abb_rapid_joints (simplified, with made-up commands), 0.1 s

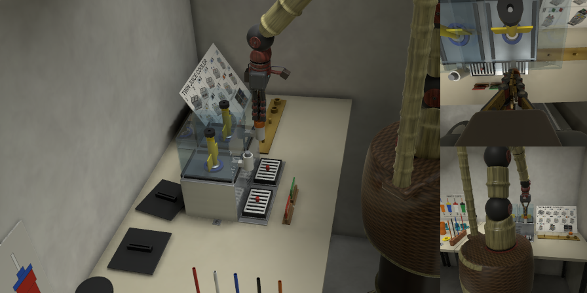R joints -28 6 35 97 1 38 -12, 493 252 252, 5 4 -100, 64 -77 0, 0. Torso joints 341. Base. Camera -666 1104 1164, 70 -42 -58, -57 -82 -10
MoveAbsJ [-28.2,5.8,34.9,97.4,0.9,38.1,-12.3], v10, fine, tool0;
g_MoveTo 0.0;
Set_torso [341.2];
Set_base [0.0,0.0,0.0];

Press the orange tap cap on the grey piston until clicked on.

MoveAbsJ [-28.2,7.5,35.7,96.5,1.1,36.4,-12.4], v80, fine, tool0;
Set_base [0.1,0.1,0.0];
